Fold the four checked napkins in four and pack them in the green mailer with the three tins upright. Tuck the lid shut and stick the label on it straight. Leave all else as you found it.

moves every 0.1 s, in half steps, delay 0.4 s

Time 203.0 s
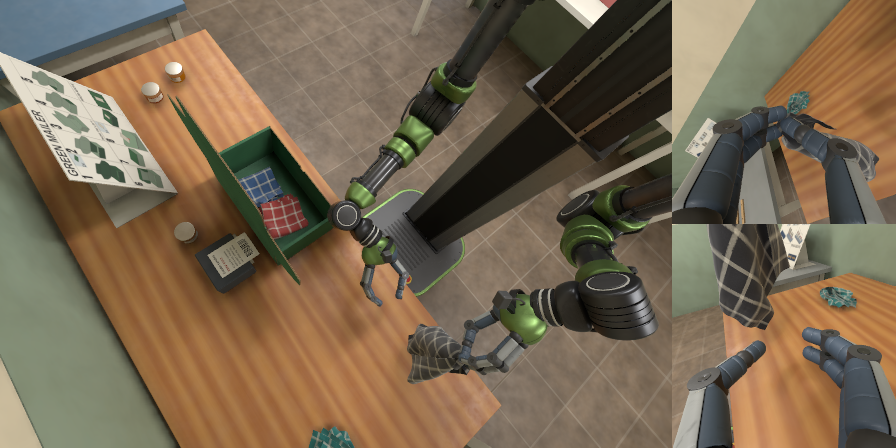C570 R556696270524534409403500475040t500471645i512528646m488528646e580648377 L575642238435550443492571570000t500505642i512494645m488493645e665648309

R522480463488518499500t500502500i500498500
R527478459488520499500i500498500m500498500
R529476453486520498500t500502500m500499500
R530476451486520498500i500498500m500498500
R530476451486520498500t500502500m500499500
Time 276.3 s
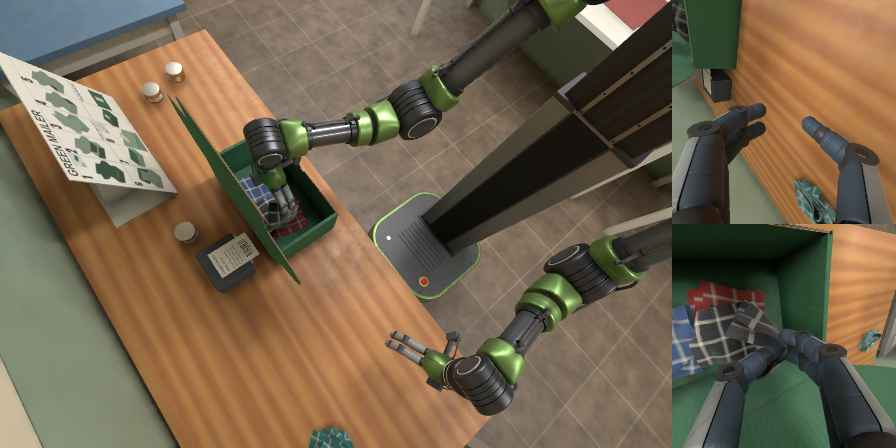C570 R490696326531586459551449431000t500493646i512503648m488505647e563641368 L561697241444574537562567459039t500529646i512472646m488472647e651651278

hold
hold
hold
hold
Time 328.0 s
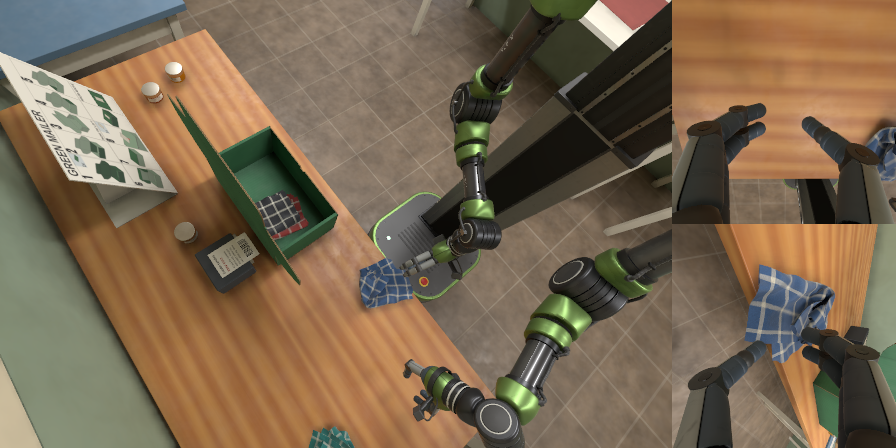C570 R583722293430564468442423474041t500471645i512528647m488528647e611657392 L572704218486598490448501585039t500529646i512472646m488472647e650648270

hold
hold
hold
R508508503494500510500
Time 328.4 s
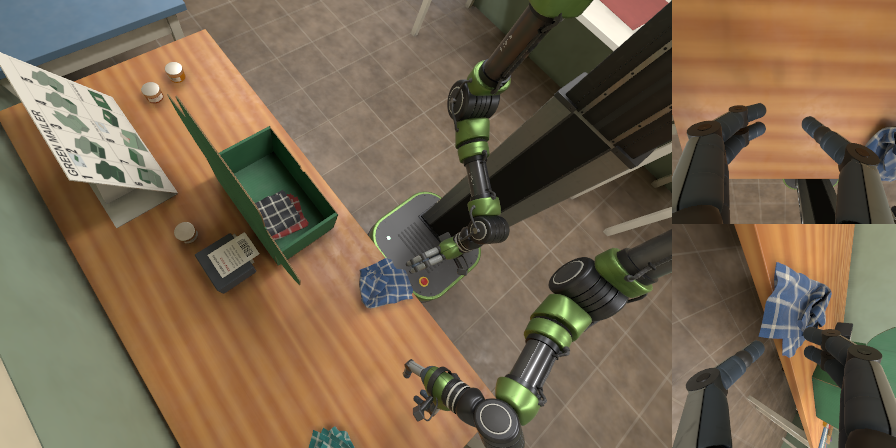C570 R587724296423554466451416478043t500469645i512530647m488530647e610656394 L572704218486598490448501585039t500529646i512472646m488472647e650648270

R514520502490502520500
R521532501487504533500
R524536500484506536500
R521534499484506536500
R520530500486504531500
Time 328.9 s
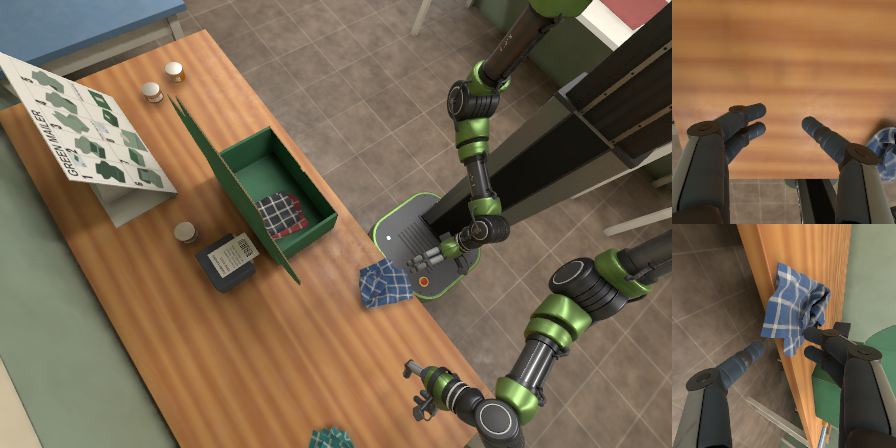C570 R588725296421551465453414479043t500469645i512530647m488530647e610656393 L572704218486598490448501585039t500529646i512472646m488472647e650648270

R513524498489504523500
R505518497492502515500
R496512495
R485508496499500503500
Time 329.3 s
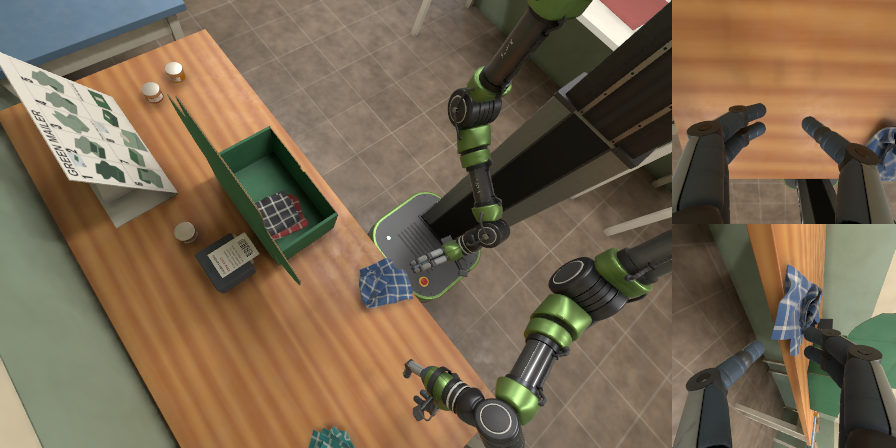C570 R591730296412531464472405488043t500469645i512530647m488530647e611657385 L572704218486598490448502585039t500529646i512472646m488472647e650648270

R478504491
R473502489
R470500488
R470500488
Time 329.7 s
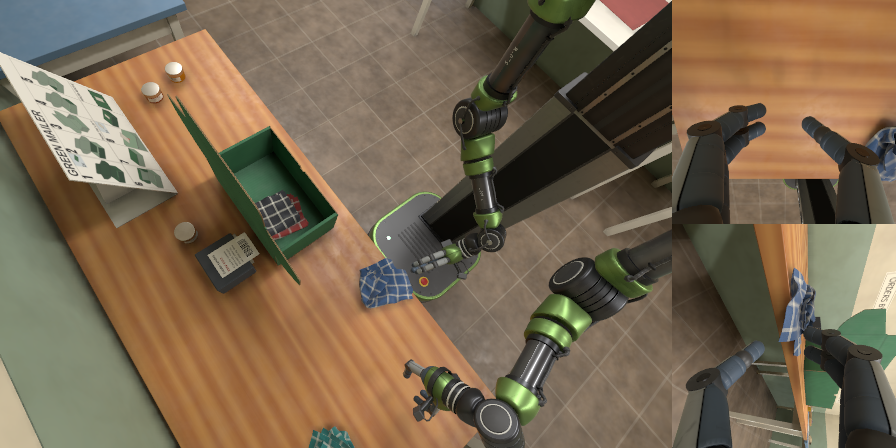C570 R591733295409521464480402493043t500469645i512530647m488530647e613657381 L572704218486598490448501585039t500529646i512472646m488472647e650648270

R473500489
R478500491
R487500495
hold
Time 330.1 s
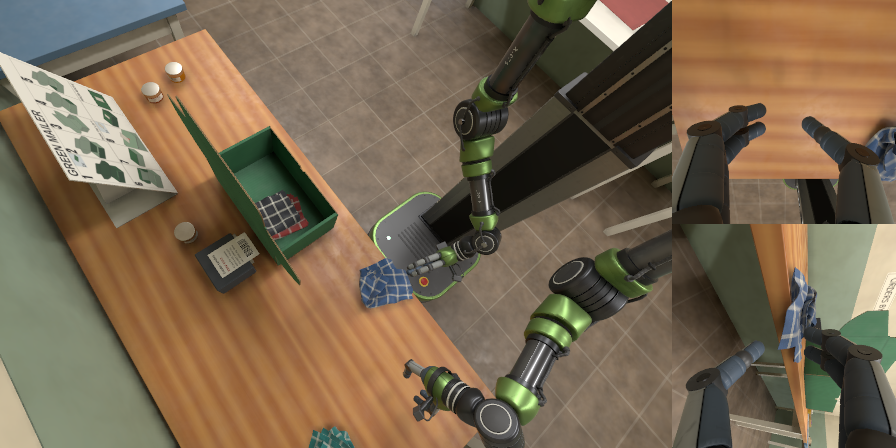C570 R587734293409521464480402492043t500469645i512530647m488530647e613656380 L572704218486598490448501585039t500529646i512472646m488472647e650648270

hold
hold
Ri500499500m500499500
R501496502t500504499i500496499m500497499
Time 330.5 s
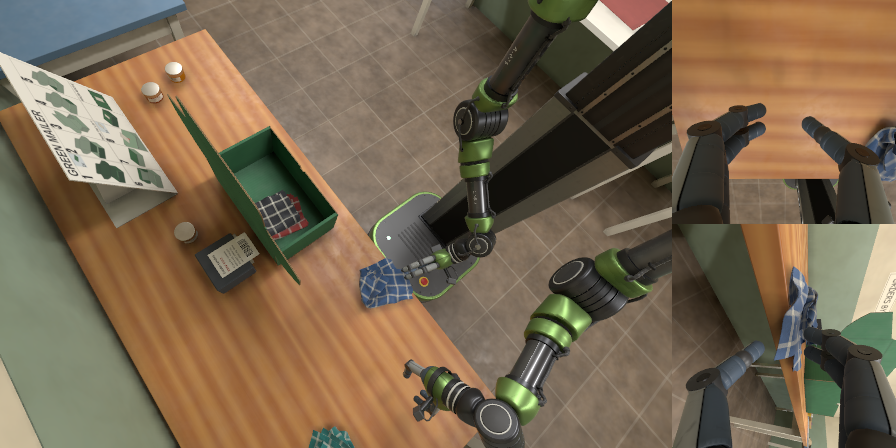C570 R583734291409522464480402492043t500469645i512530647m488530647e613656379 L572704218486598490448501585039t500529646i512472646m488472647e650648270

Rt500503500m500496500
R501494502m500498500
Rt500505499i500496499m500496499
R501494502t500504500i500496500m500495500
Rt500504500
R501494502t500503501i500497501m500496501
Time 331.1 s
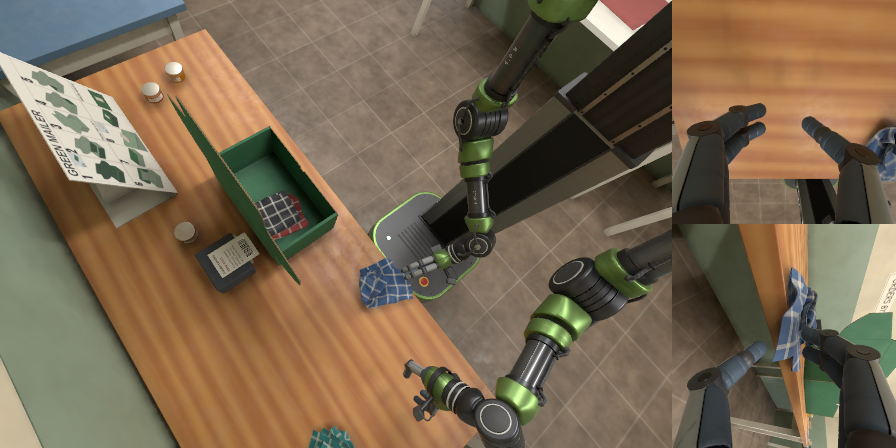C570 R583734291409522464480402492038t500472645i512526646m488527647e613656379 L572704218486598490448501585039t500529646i512472646m488472647e650648270

Rt500504500i500496500m500496500
R501494502t500504500i500496500m500495500
Rt500505500i500495500m500495500
R501494502t500502500i500499500m500498500
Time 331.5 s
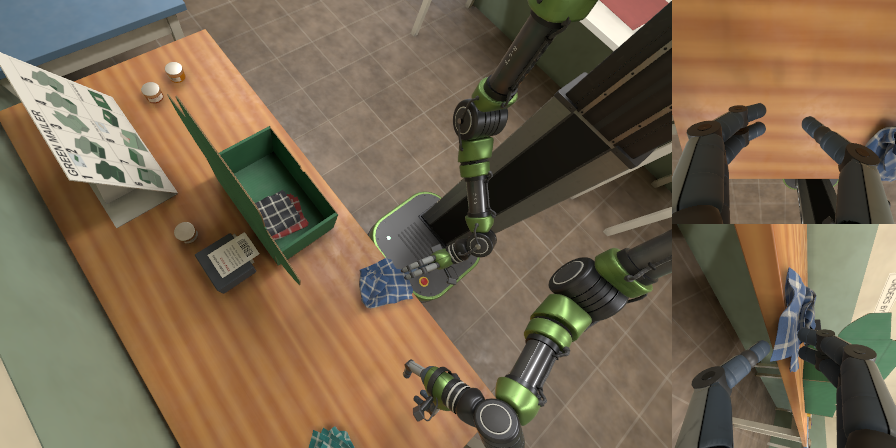C570 R583733291409522464480402492029t500477645i512523646m488522647e613656380 L572704218486598490448501585039t500529646i512472646m488472647e650648270

Rt500505499i500496499m500496499
R504494503t500504500i500495500m500495500
Ri500496500
R503494501t500503501i500497501m500496501
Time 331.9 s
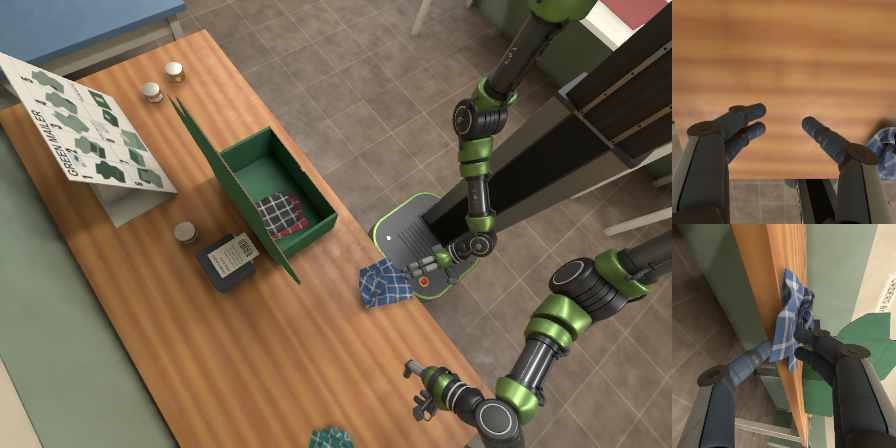C570 R583732291409522464480402492020t500481645i512518646m488517647e613657380 L572704218486598490448501585039t500529646i512472646m488472647e650648270

R501494502t500504500i500496500m500496500
R501494502t500505500i500496500m500495500
R501494502t500505500i500495500m500494500
Rt500505500i500495500m500495500
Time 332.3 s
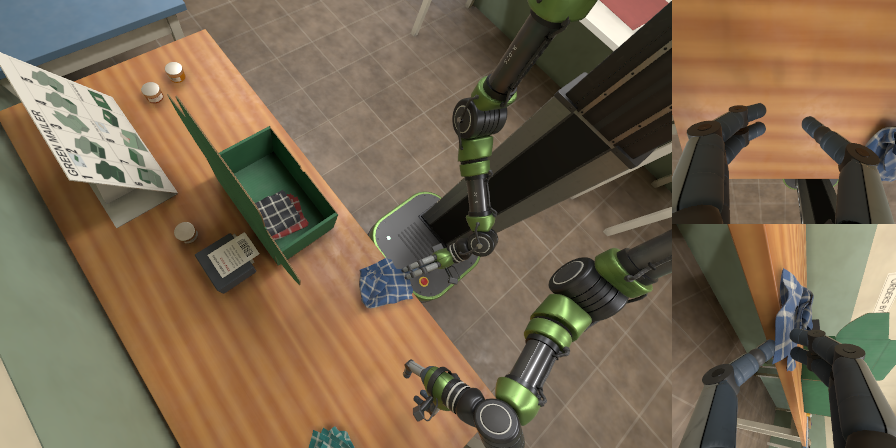C570 R583731291409522464480402492011t500485645i512514646m488513647e612657381 L572704218486598490448501585039t500529646i512472646m488472647e650648270

Rt500505500i500495500m500494500
R501498502t500505500i500495500m500494500
Rt500505500i500495500m500494500
Rt500506500i500494500
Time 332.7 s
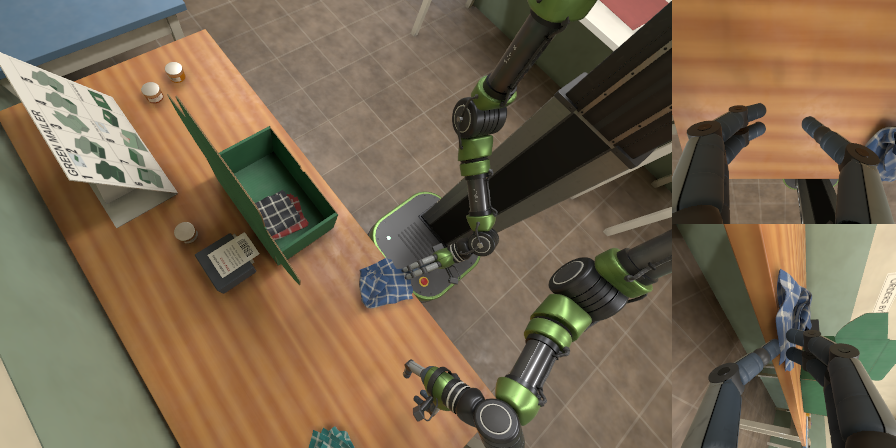C570 R583731291409522464480402492000t500491645i512509647m488507647e612657381 L572704218486598490448501585039t500529646i512472646m488472647e650648270

Rt500502499i500493499
Rt500506497i500495498m500493497
Rt500510495i500492496m500490495
Rt500514494i500491495m500489495
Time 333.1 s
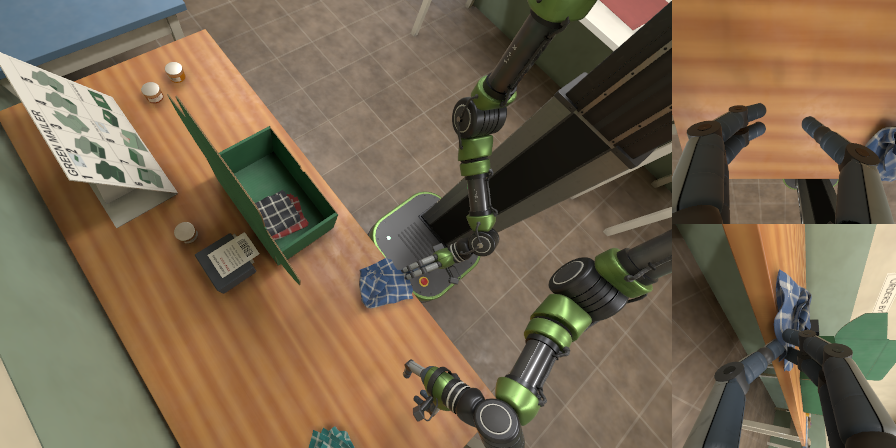C570 R583731291409522464480402492000t500493647i512507648m488505649e612657381 L572704218486598490448501585039t500529646i512472646m488472647e650648270

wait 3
R498488501 L505496506497500504500t500501500
R497474499501500497500 L510492511495502509500i500499500m500499500
R495460498502500495500 L517490516492506515500
R493452499502500495500 L520486519492508520500t500501500
R486444498502496495500 L524486522489508523500i500499500m500499500
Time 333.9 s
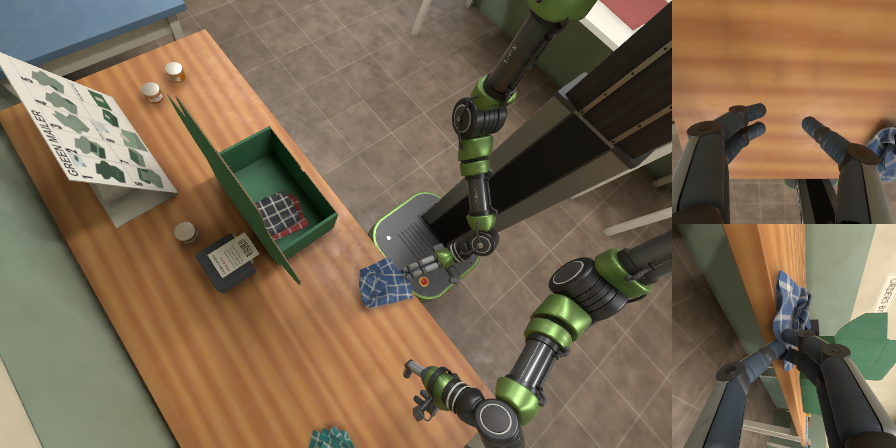C570 R583730291409522464480402492000t500494647i512506648m488504648e612657381 L572704218486598490448501585039t500529646i512472646m488472647e650648270

R482436495501490497500 L525484524488508526500t500501500i500499500m500499500
R474428492501486497500 L527484525488508526500
R467418491502482499500 L528484527487510528500t500501500i500499500m500499500
R462412489502478499500 L528484527487510528500i500499500m500499500
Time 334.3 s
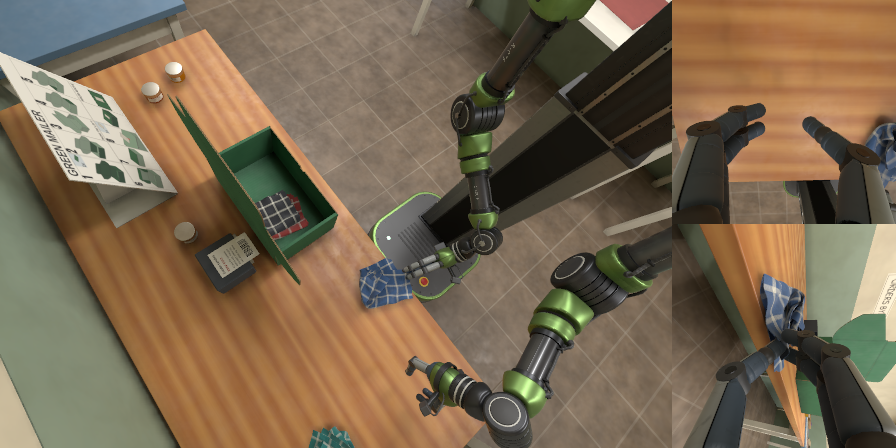C570 R582724291410524464477403491000t500494647i512506648m488504648e611657386 L574702220477596486450501587041t500530646i512472647m488472647e657652276

R456406487502474499500 L528484527487510528500t500501500i500499500m500499500
R456404486501472497500 L528486527487510528500i500499500m500499500
R454402486501472497500 L528488527487510528500t500501500i500499500m500499500
R456404487501472497500 L526490527487510528500i500499500m500499500
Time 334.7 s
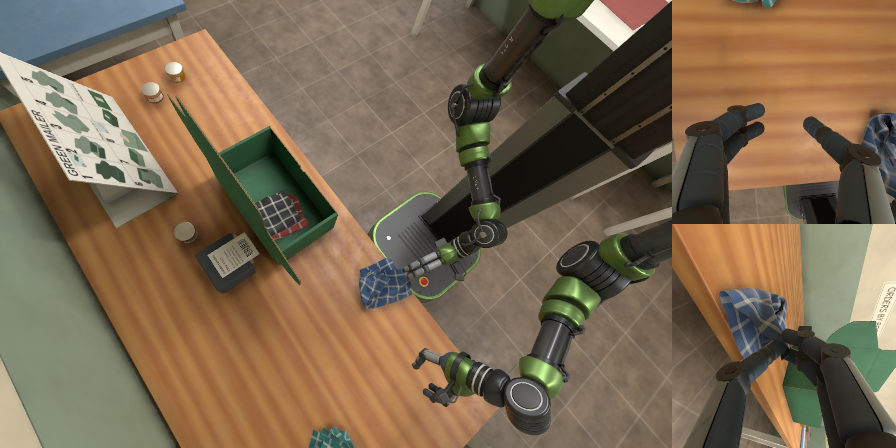C570 R578712289414527457476404488000t500494647i512506648m488504648e610656394 L578700224462590481455500589043t500531646i512471647m488471647e666655284

R457406489501472497500 L526492527489510527500t500501500i500499500m500499500
R461408492502472499500 L524494528490512527500i500499500
R462408494502472499500 L521494530492514526500t500501500i500499500m500499500
R463406493502472499500 L518494533494516525500
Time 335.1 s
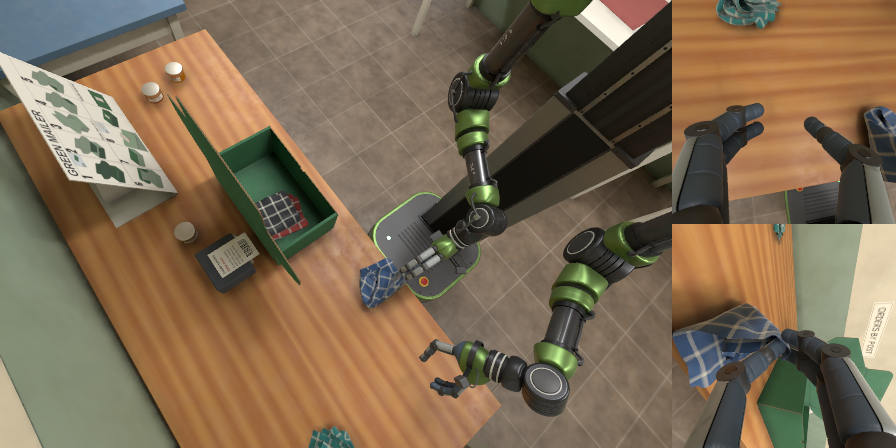C570 R571697286422529445476404483000t500494647i512506647m488504648e612656400 L582697228446581477460499592045t500531646i512470647m488470647e673657293

R462406494502472499500 L515496537496516524500t500501500i500499500m500499500
R463404496502470499500 L513498542497518526500
R463406497502470499500 L512498548497518526500t500501500i500499500m500499500
R463406497502470499500 L508498554497520526500
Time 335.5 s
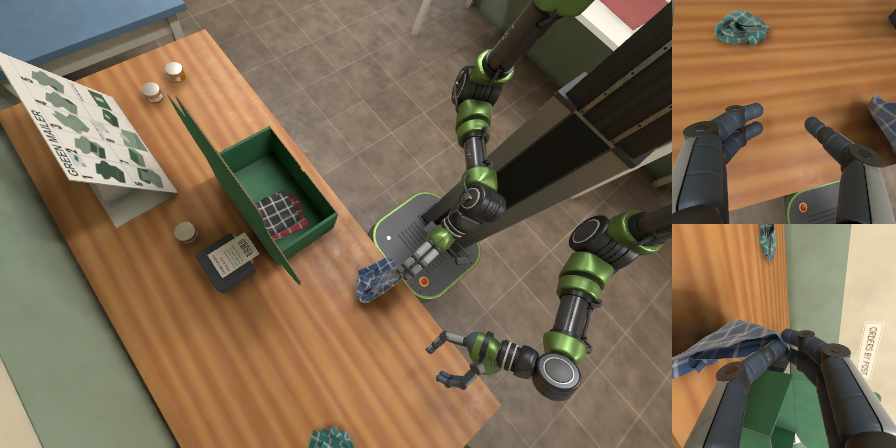C570 R564682284432531433478405478000t500494646i512506647m488504648e614655402 L586696232433571477467499594046t500532646i512469647m488469647e679657300

R464410499502470499500 L506496555495520527500t500501500i500499500m500499500
R466416498502472499500 L504498556495520527500
R471424500502472499500 L504498556497518526500t500501500i500499500m500499500
R477434502502474499500 L502498556497518526500
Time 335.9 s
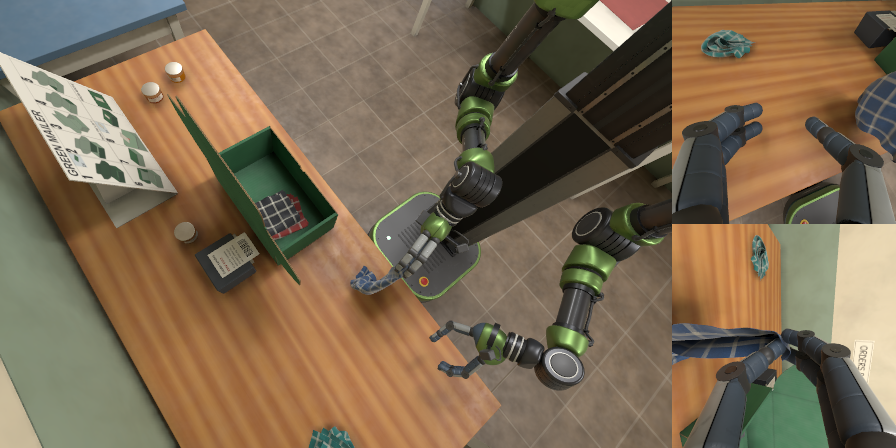C570 R558666283445533423481405474000t500494646i512506647m488504648e616656397 L588696239422560483477497597048t500533646i512468647m488468647e682656305

R480444505502474499500 L501498557497518526500i500499500m500499500
R483454506502476499500 L500498555496518524500
R485462505500478500500 L500498555498516523500t500501500i500499500m500499500
R489466505500478500500 L500498551497516521500
